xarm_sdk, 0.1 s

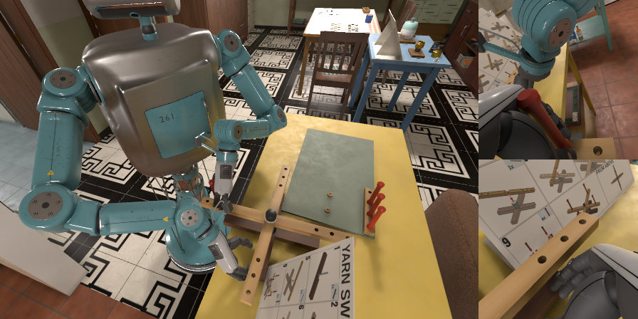R 537 -39 41, 13 71 -69, 80 -48 -35, 39, tips 15 20 124, 21 73 125, 4 74 125. L 357 -27 94, -15 -20 -97, -88 46 5, 12, tips 15 -32 124, 22 -58 125, 4 -61 125. Base. Camera 759 -207 678, -60 41 -69, 59 81 -4
right.set_servo_cartesian([537.1, -38.9, 40.5, -153.0, -39.3, 40.9])
right.set_gripper_position(343)
right.move_thumb(15.0, 20.0, 124.3)
right.move_index(21.2, 73.5, 125.5)
right.move_middle(4.1, 74.0, 124.9)
left.set_servo_cartesian([356.8, -27.1, 93.6, 177.2, -14.1, -117.0])
left.set_gripper_position(106)
left.move_thumb(15.3, -32.5, 124.3)
left.move_index(21.7, -58.2, 125.1)
left.move_middle(4.3, -60.7, 125.0)
base.move(0.0, 0.0, 0.0)

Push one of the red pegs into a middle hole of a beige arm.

right.set_servo_cartesian([536.7, -39.6, 35.2, -152.8, -38.7, 40.9])
right.set_gripper_position(383)
right.move_thumb(14.9, 20.1, 124.3)
right.move_index(20.5, 82.4, 125.8)
right.move_middle(4.0, 74.1, 124.9)
left.set_servo_cartesian([358.9, -26.6, 100.0, 176.2, -16.4, -116.7])
left.set_gripper_position(0)
left.move_thumb(16.7, -46.5, 120.2)
left.move_index(20.1, -49.3, 122.6)
left.move_middle(3.8, -57.2, 123.0)
base.move(-0.1, 0.0, 0.0)
